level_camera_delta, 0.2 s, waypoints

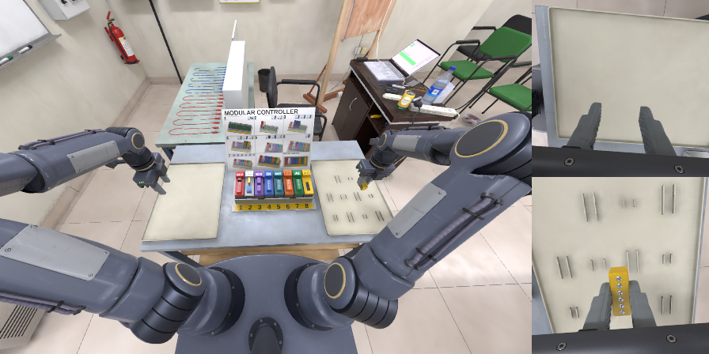R 401 605 406, 1 100 0, 100 -1 4, 19. L -374 549 352, 0 100 0, -3 0 100, 42. Base. Head -2 54. Camera 729, 0 81 58, 100 0 0

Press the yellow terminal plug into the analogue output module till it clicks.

R447472501500500501481 L500500500 B500500500
